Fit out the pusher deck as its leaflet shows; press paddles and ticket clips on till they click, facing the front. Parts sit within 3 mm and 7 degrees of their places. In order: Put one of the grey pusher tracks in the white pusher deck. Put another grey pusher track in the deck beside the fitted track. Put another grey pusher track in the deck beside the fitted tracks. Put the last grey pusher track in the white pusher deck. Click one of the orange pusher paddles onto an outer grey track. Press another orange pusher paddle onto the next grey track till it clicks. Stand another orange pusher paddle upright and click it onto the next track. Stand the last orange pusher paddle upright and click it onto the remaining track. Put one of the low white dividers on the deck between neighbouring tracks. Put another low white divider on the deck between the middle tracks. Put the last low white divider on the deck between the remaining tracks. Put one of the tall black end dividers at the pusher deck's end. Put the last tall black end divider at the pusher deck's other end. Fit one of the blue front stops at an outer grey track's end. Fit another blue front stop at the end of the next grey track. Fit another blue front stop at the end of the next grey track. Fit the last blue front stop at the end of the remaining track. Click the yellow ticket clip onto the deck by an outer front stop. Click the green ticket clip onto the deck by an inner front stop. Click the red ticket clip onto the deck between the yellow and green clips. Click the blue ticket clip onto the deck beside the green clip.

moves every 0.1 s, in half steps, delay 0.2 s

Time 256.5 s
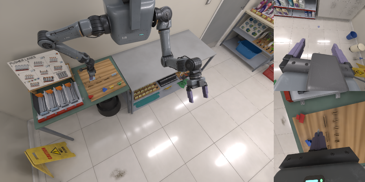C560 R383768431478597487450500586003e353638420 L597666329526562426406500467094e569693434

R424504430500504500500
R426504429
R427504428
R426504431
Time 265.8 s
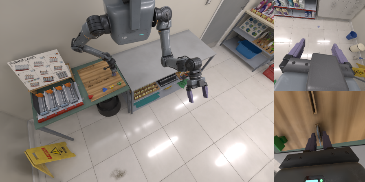C560 R439801477499600500449499586023e377684465 L597666329526562426405500467094e569693434

hold
hold
hold
R500474500
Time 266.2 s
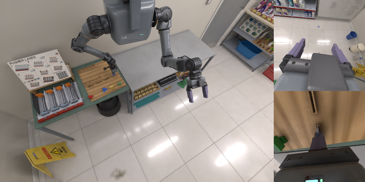C560 R439801476499600500449499586003e377684465 L597666329526562426405500467094e569693434

R497448497
R480436481
R462432466
R444444446
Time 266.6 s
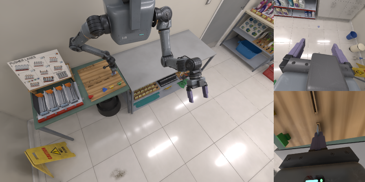C560 R438791475500600501449499586003e372680463 L597666329526562426405500467094e569693434

R431460433
R425472427500502500500
R424480425
R422486426500502500500
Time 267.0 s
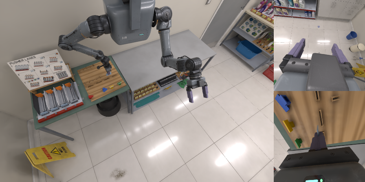C560 R423782461499600500449499586003e359666449 L597666329526562426405500467094e569693434

R422490426
R422492426
R422492424500502500500
R422492426
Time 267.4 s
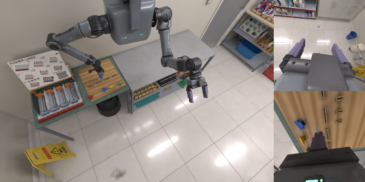C560 R406779444499600500450500587003e354651432 L597666329526562426405500467094e569693434

R422492426
R422494424500502500500
R422494424
R422492426
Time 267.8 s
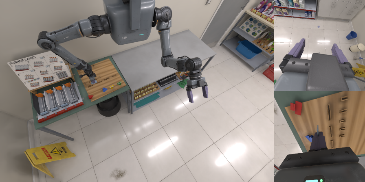C560 R388777427499600500451500587003e354639420 L597666329526562426405500467094e569693434

R422492426500502500500
R422494426
R422494426
R424498423
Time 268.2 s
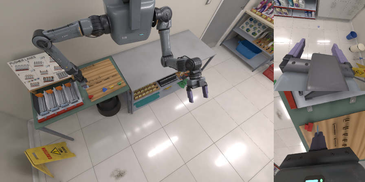C560 R371776411500600500452500588003e355632413 L597666329526562426405500467094e569693434

R424504423500502500500
R423512428
R426524431
R440542443
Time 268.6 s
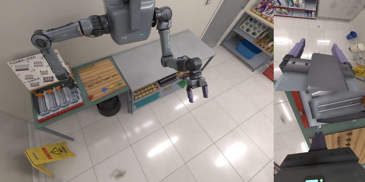C560 R353777394500600500453500588003e355634414 L597666329526562426405500467094e569693434

R458558461
R481562481
R496552495499500503500
R500530500
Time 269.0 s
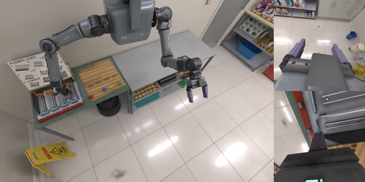C560 R344788384501600500453500588003e357653420 L597666329526562426405500467094e569693434

R500510500
hold
hold
R501512502
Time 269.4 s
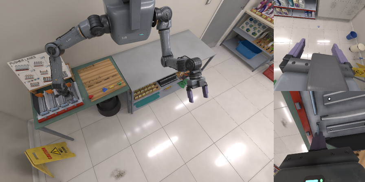C560 R344792384499600500453500588003e359657421 L597666329526562426405500467094e569693434

R503522501500502500500
R504524501
R500520500500500500500
R500518500
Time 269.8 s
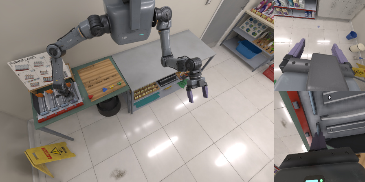C560 R344795385499600500454500589003e360661421 L597666329526562426405500467094e569693434

R503516501
hold
R500504500
hold
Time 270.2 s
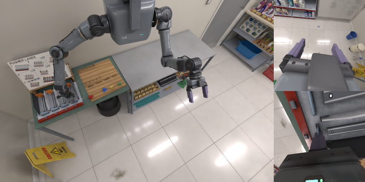C560 R344798385500600500454500589003e362665421 L597666329526562426405500467094e569693434

R500504500500500500500
hold
R500504500500500500521
hold
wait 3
